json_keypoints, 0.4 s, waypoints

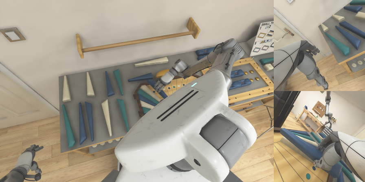R 325 -432 906, 9 40 -91, 4 91 41, 31, tips 14 25 134, 25 72 135, 7 73 135, -11 73 131. L 481 397 974, 0 0 -100, -91 42 0, 104, tips 9 10 133, 25 -112 135, 6 -113 135, -11 -113 131. Base. Camera 108 93 1839, 31 -37 -88, -71 -70 4
{"right": {"points": [314.4, -480.7, 1015.2, 324.1, -455.8, 895.5, 326.2, -409.0, 916.4], "thumb": [14.3, 24.6, 134.1], "index": [24.8, 71.7, 135.2], "middle": [6.6, 72.6, 135.1], "ring": [-11.4, 72.9, 131.0]}, "left": {"points": [480.5, 397.6, 1094.1, 424.8, 423.6, 973.9, 536.8, 371.2, 974.3], "thumb": [8.8, 9.9, 133.1], "index": [24.9, -112.4, 134.9], "middle": [6.5, -112.6, 135.3], "ring": [-11.4, -113.2, 131.3]}, "base": [0.0, 0.0, 0.000]}

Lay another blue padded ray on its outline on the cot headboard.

{"right": {"points": [312.5, -482.0, 991.4, 322.1, -449.9, 874.7, 324.4, -416.5, 889.9], "thumb": [14.3, 41.2, 130.4], "index": [23.7, 61.3, 132.4], "middle": [6.3, 67.1, 133.3], "ring": [-11.4, 70.3, 130.3]}, "left": {"points": [480.5, 397.7, 1094.1, 424.7, 423.6, 974.0, 536.7, 371.2, 974.3], "middle": [6.5, -112.5, 135.3]}, "base": [0.0, -0.1, 0.000]}
